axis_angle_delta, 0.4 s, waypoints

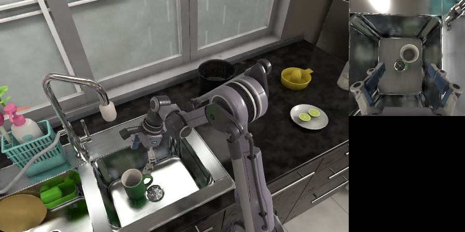R 400 149 899, 1 43 -90, 100 0 1, 103. Camera -123 222 1616, 65 -27 -71, -44 -90 -6

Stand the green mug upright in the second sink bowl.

position: -0.8 -2.5 5.6; rotation: 0.98 0.19 0.00 0.5; gripper: 10.6
